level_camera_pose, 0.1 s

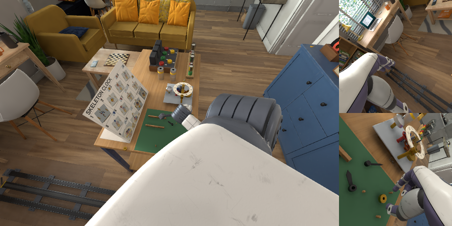R 92 678 439, 26 96 -1, 3 0 100, 17, tips 15 24 124, 15 69 126, 7 43 74, -10 40 66, -21 39 59. L -477 245 113, 0 100 0, 78 0 -62, 96, tips 15 12 123, 21 -106 124, 4 -106 125, -13 -107 122, -28 -104 102. Base. Head -52 55. Camera 738, 0 82 57, 100 0 0
R523670360526596499503500600017t500500500i500500500m500500500r500500500l500500500 L381561278500600500578500438096t500500500i500500500m500500500r500500500l500500500 B500500500 E500500

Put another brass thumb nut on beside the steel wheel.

R523669359512599500503500600017i499500500
